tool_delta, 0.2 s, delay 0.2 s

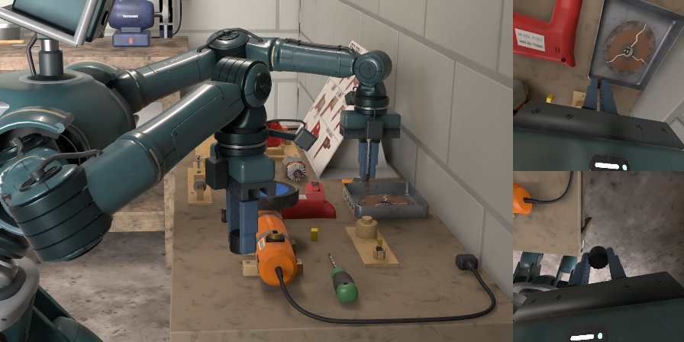R -15 401 1060, 1 100 0, 40 0 -92, 30. L 225 472 1631, -1 100 0, 100 1 10, 6. Base. Camera 1367, 0 28 96, 100 -1 0

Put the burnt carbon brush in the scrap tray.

R500500500500500500470 L501501508500500500494 B500500500
